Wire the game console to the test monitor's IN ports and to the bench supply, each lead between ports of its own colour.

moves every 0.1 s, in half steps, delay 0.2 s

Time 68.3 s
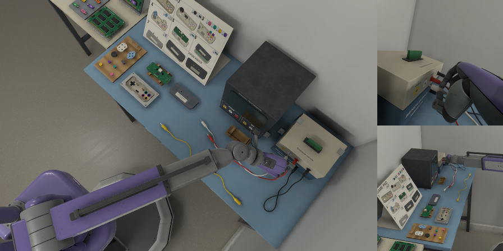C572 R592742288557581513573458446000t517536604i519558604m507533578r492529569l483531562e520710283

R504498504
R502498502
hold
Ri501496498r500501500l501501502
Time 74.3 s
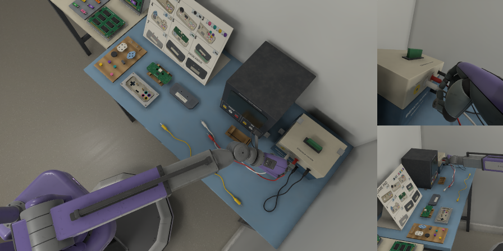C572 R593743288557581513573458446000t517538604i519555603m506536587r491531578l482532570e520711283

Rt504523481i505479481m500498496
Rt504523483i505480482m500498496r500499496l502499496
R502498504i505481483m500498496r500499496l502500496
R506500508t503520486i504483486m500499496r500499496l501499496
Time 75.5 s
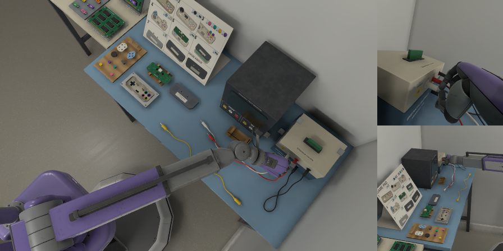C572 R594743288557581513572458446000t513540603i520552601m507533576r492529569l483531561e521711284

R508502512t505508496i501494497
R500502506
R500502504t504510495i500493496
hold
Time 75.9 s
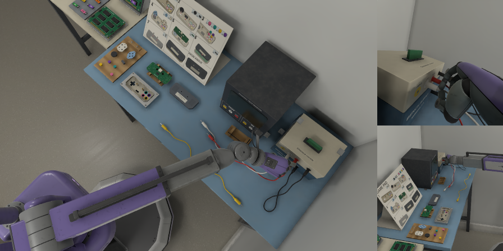C572 R593743288557581514573458446000t514540603i520552601m507534579r492529571l483531563e521711284

Rt505511494i502492495m500500499r500500498
Ri501491494
Rt505512493l501500500
Ri502490494m500499499r500500498
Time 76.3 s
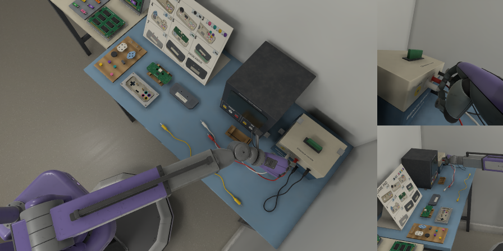C572 R593743288557581514573458446000t514540603i520552601m507534578r492530571l483531563e521711284

Rt505513492i502490493
hold
R500502500t506514491i503489492m500500499r500500497l501500500
R496502496
Rt506515491i503488492m500500498l501500499
Rt505515490
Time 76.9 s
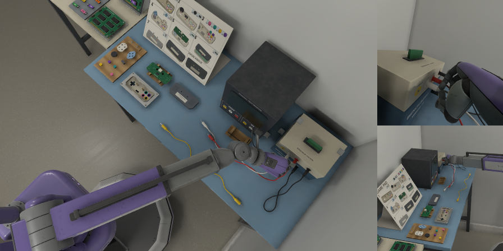C572 R593743288557581514573458446000t515540603i520552601m507533577r492530570l483531562e520711283

R498500498t505511493i502493495m500500501r499500500l500501502
Rt503501499i499503501m500501503r499500503l500501504
Rt503492502i498512504m500500507l500501505
R500500498t503491500i498514504m500501507r500501503l500500503
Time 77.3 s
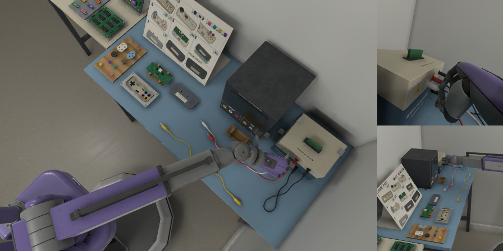C572 R593743288557581513573458446000t514540603i520552601m507533576r492530570l483531562e520711283

Rt502489501i498514504m500501506r500501503l500500502
Rt501495500i499507502r500501503l500500502
Ri500501500m499501503r500501503l500501502
R498498500t500501500m499501502r500501503l500501502
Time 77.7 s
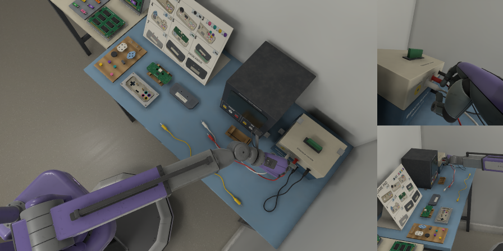C572 R593743288557581513573458446006t517529604i518567605m507535584r491531575l482531566e520711283

Rm500501502l500501505
Ri500499500m500501501
hold
R498496498
R496492498
R490486496
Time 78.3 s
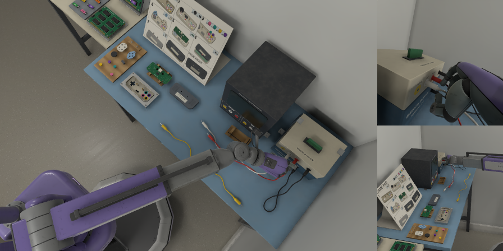C572 R593743288557581513573458446005t517530604i518566605m506536587r491532579l482532570e520711283

R480476491
R469464485
R459454478
R453454474498496498500t500498500i499502500
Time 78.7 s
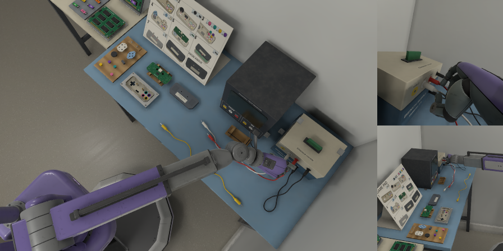C572 R590739286557581513573458446005t517530604i518566605m506536587r491532579l482532570e517707282

R449460478498490494500
R451474488500482490500
R458494502499474486500
R460508512497468484500
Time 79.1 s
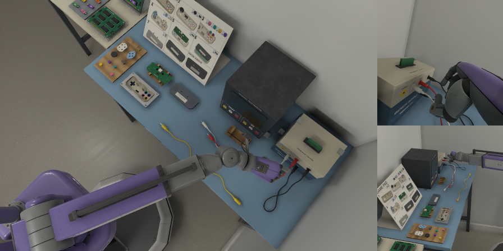C572 R580731283559579516575455451008t517529604i518567605m506536587r491532579l482532570e506702275

R461514520497464484500
R461518522500462488500
R463518523500460492500
R463520523500458496500
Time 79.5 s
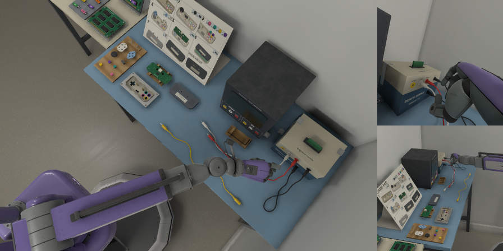C572 R573733287561574529579446470008t517528604i518568605m506536587r491532579l482532571e497708268

R463518523500458498500
R461520524500458500500
R463518523500458502500
R463520523498458506500
